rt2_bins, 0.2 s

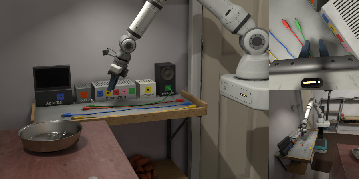R 638 -265 83, 33 -21 -92, -55 -83 -1, 24. Base. Camera 921 1328 442, -23 -95 -22, -97 25 -3

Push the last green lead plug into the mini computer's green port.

0 167 133 126 128 128 161 198 128 128 128
